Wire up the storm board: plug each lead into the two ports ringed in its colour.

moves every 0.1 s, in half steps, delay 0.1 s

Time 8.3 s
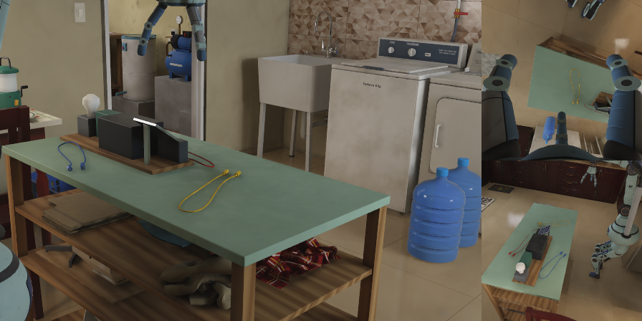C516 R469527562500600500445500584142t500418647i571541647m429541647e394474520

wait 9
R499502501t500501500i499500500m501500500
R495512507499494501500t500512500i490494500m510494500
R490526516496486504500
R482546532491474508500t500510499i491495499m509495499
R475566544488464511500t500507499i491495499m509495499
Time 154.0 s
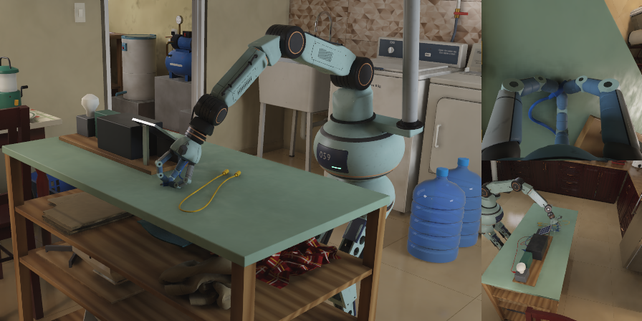C516 R450634660451585479428474564011t500486632i510506630m488508632e535535722

R510472505
R515464505i500500501m503496498
R517466507
R514472507
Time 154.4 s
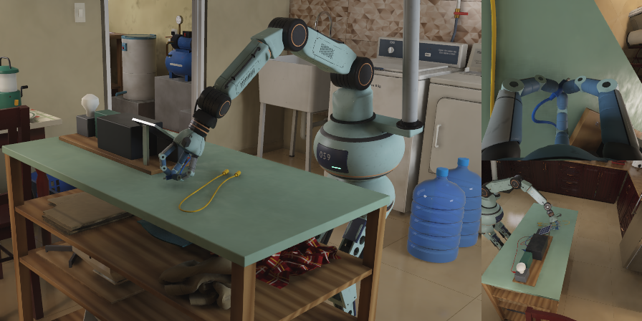C516 R452628661451585479428474564011t500486632i510505631m488508632e537529723

R508484503
hold
hold
Rt500504498m503495497
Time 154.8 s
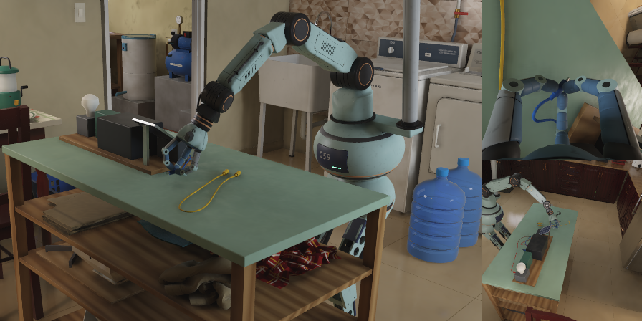C516 R454625662451585479428474564011t500486632i510505631m488508632e539525724

hold
hold
hold
hold
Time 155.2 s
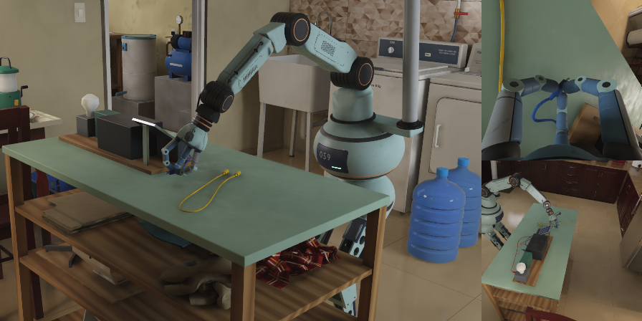C516 R454625662451585479428474564011t500486632i510505631m488508632e539525724

hold
R508496512503498497500t500504497m504494496
R515490526506496495500t500505497
R527484548509496492500
R537478566511494488500
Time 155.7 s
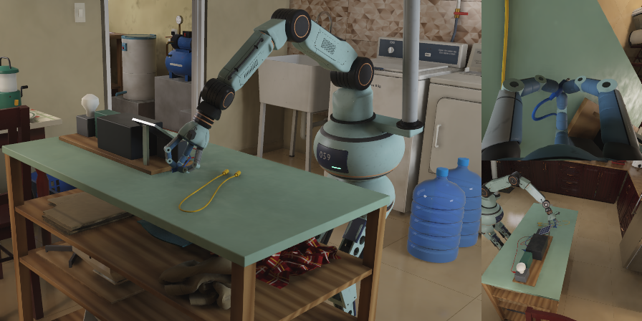C516 R456624666454586481426474562010t500486632i510505631m488507632e539523725

R547472584512492484500m505493495
R552468598514492482500t500506496i499499499
R550466608513492481500i498498499m506492494
R546464612511492479500
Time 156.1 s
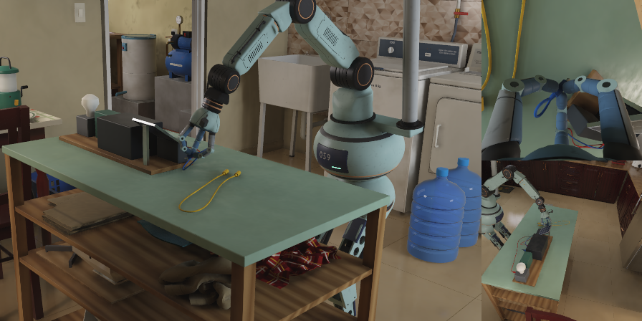C516 R465618682463592486421476556010t500486632i510505631m488507632e543509734

R537466611507494481500m507492493
R530466615504498483500i499499500
R521466617502500485500i499500500
R511466618499502487500
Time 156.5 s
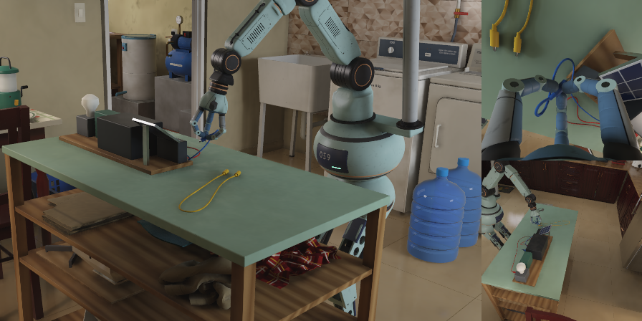C516 R475610710477597489415485551010t500486632i509504631m487507632e548496747

R499468616496504490500
R487468618495506494500
R472470616493506498500
R458472609492506499500t500505496i501501501m506493494
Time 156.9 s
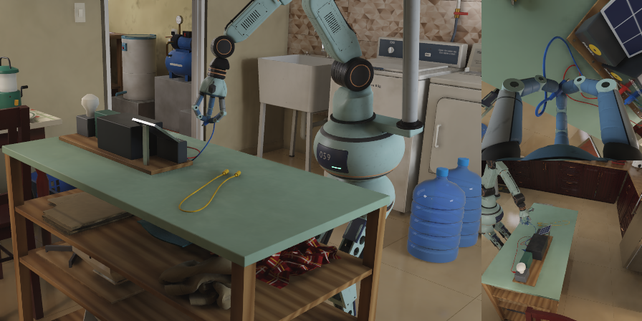C516 R474603736482597486416492554010t500486632i509504631m487507632e552489760

R443478599490504504500t500504497i502501502m505495496
R429482589490500509500m505494495
R413484577489498515500t500505497
R401488563489494518500
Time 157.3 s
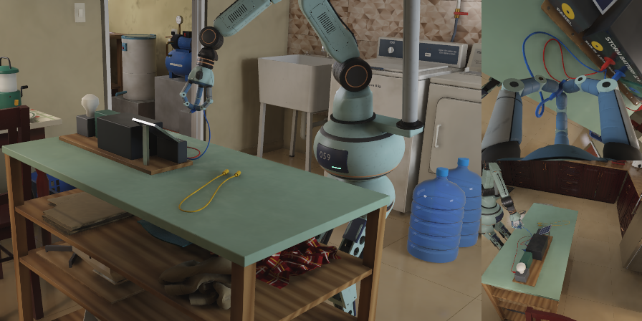C516 R463598754479595479418494556011t500486632i510505632m488507632e548489770

R391496549489488521500t500506496i499499499m506494494
R385502533489484523500i498499499m507493494
R380506515488480526500t500507495i497498498m508493493
R382508503490478531500t500506496
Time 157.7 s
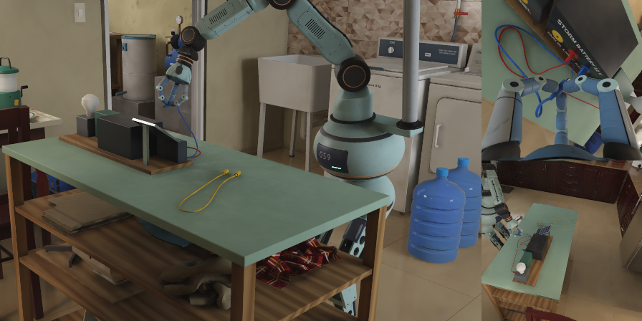C516 R435597766466588466414485549011t500486632i510505632m488507632e535499777

R397510492491480529500i498499499m507493493
R413510489494482527500i499499500
R440508489496486520500
R462506491496490514500
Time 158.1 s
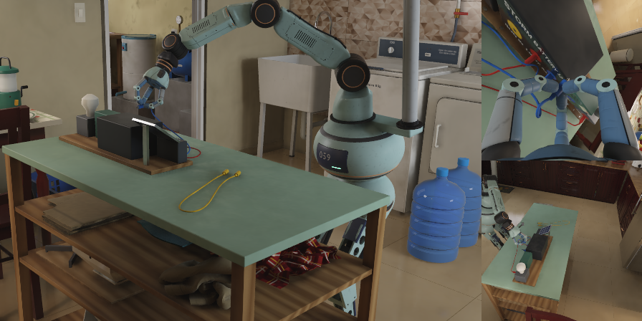C516 R414599765456578456411471536010t500486632i509504631m488507632e522515782

R482504492t500505496i501501501m506493494
Rt500504497m505494495
R499500499500500503500
Rt500505497
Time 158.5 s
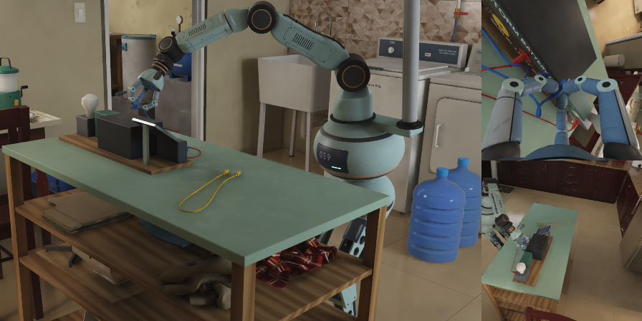C516 R410599764454576453412468534011t500486632i510505631m488507632e519520783

R500500500
hold
hold
R493508493506500492500
R488514489512500487500
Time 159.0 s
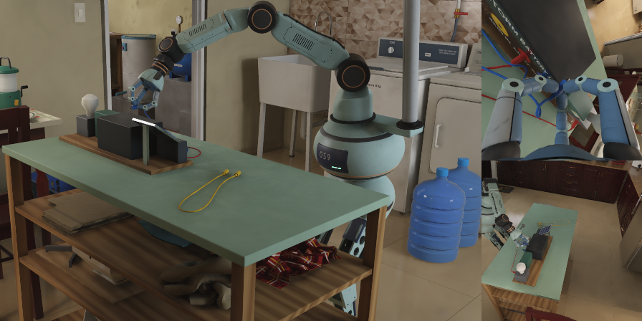C516 R410599764454576454412467534011t500486632i510505632m488507632e519519783

R488518492510500491500
R495514497504500496500t500503498m504496497
R500510500497500503500t500501499m501499499
R501508501490500509500t500499500i501501500m499501500
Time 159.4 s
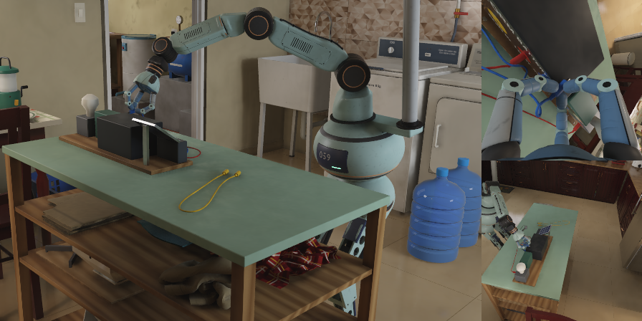C516 R408603762459581458410471532011t500486632i510505632m488507632e516525781

R501510501485500513500t500497500i503502500m497502500
R501512501485500516500t500496500i504502500m496502500
R501512501485500516500
R503510503487500512500t500505501i501501502m503497501
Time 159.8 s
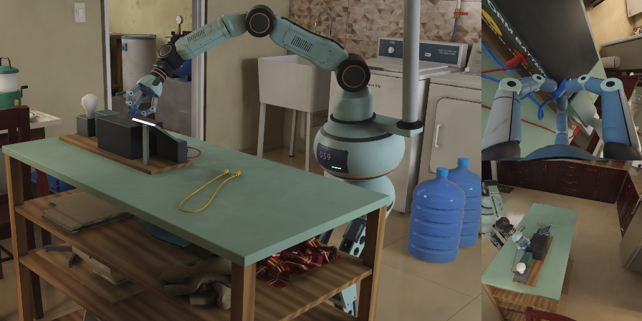C516 R409604762451571450413465535018t500482632i514508631m485509632e518523783

R500506503493502507500t500505501i501501502m504498501
Rt500505500i500501501m504498500
Rt500500499m501500499
Rt500502498i496498498m503498497
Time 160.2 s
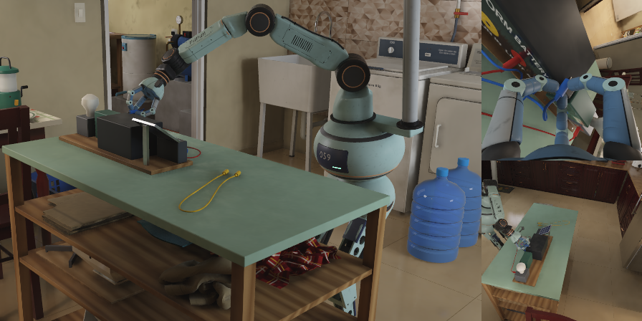C516 R409604763447567447415463538016t500487633i516509633m487508633e518522784

Rt500504497i493496496m506496495
Rt500505497i492495495m507495495
R501504499494498505500
R503506497487498512500i493496497
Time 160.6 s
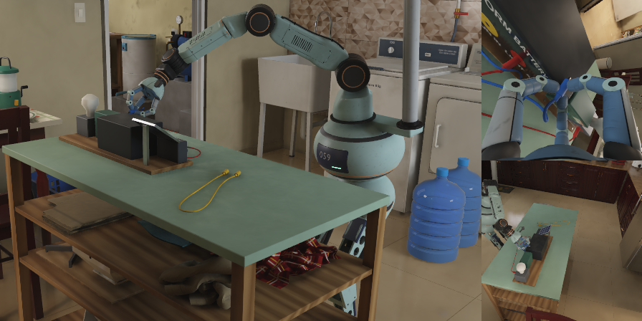C516 R408604762447567447415463538014t500487632i516508631m489507632e518522784

R503506500478500520500i494497498
R503506503471500528500
R503504503470500529500
R501502504470500529500
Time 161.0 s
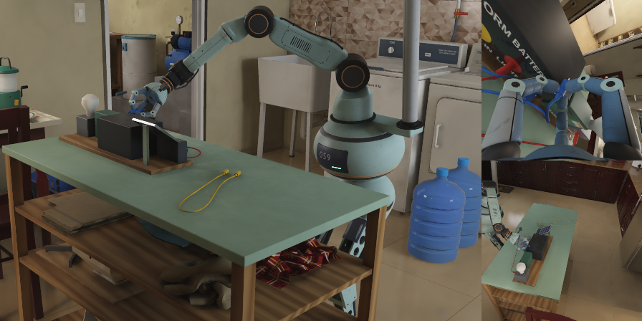C516 R409604762438546436422456545011t500487632i513507630m489507631e517524787

R504498507474500528500i497498499
R508496512479502524500
R519494521488502513500i499500500m503495497
R527492530494500505500t500503498i501501501m502496498
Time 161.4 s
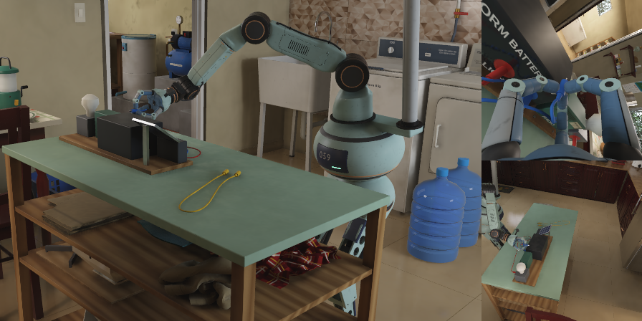C516 R410603764431522431431451553010t500487632i512506630m489507631e515529790

R527494527
R521500521
R512500511i500499500
Rt500502498i501500500m501496498
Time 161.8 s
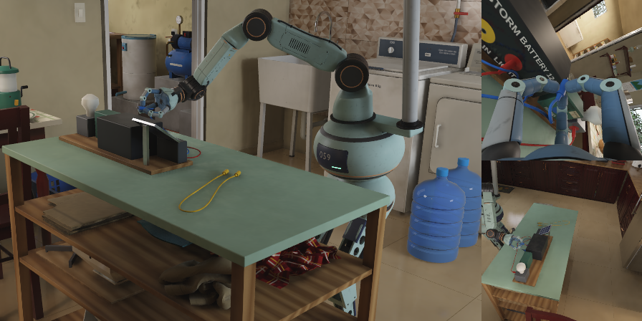C516 R415602769431520431431451554011t500487632i513507631m489507632e516527793

Rt500502499i501501501m501497499
hold
Ri499500499
hold
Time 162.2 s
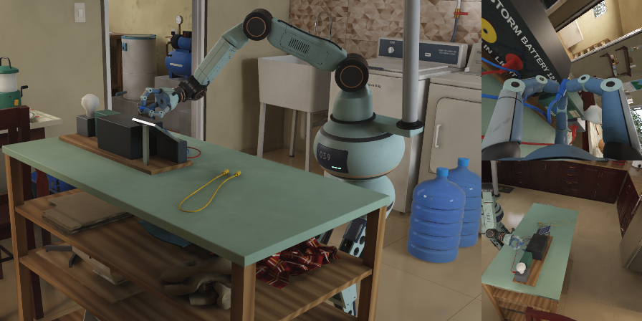C516 R416602769431520431431451554012t500487632i513508632m488507632e517527793

R499502501t500503498i498499498m503496498
R492510509t500504497i496498497m505494496
R486518518499500499500t500505496i495497497m506494495
R476532530496502498500t500506496m507494494
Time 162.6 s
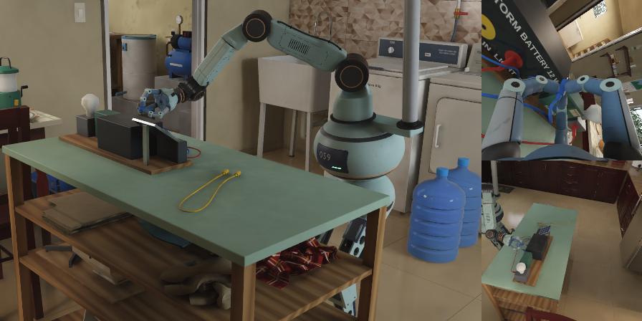C516 R414603771431520430431451554010t500487632i511507630m488506632e516528794

R465546542t500507496i495497497m509493494
R459556550496500501500t500508495i493496496m510492492
R457558554494502502500t500509494i493496495m511492491
R462554550497502505500t500510493i492495494m512491490
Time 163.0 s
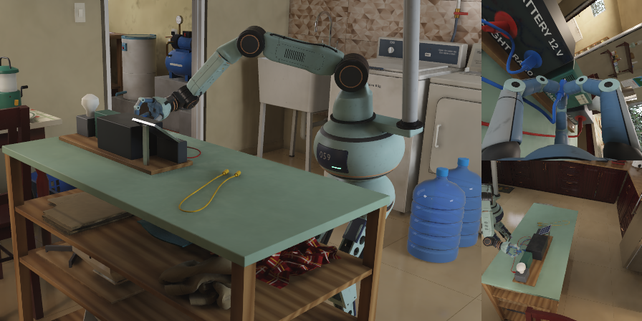C516 R406613780431518430431453556009t500488631i510506629m488506632e512542800

R466548543498500507500t500511492i490494492m514490488
R475534532498500507500t500512492i488493491m517491487
R486522520
R494512511500502503500t500511493i490494493m515492489
